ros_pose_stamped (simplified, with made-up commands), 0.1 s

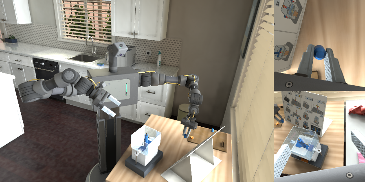R 506 -120 490, 41 71 -58, 86 -50 0, 110. L 447 441 124, 10 -23 -97, -92 -39 0, 20. Base. Camera 1372 -379 1016, -83 36 -42, 38 92 4
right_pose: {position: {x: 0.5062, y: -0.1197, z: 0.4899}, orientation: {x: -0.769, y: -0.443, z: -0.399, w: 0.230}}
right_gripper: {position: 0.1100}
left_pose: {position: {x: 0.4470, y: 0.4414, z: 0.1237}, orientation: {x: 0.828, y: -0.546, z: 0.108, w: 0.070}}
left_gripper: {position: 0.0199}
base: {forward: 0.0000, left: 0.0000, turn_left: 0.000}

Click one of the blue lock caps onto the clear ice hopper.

right_pose: {position: {x: 0.5064, y: -0.1198, z: 0.4896}, orientation: {x: -0.769, y: -0.443, z: -0.399, w: 0.230}}
left_pose: {position: {x: 0.4424, y: 0.3853, z: 0.1402}, orientation: {x: 0.818, y: -0.560, z: 0.108, w: 0.074}}
left_gripper: {position: 0.0000}
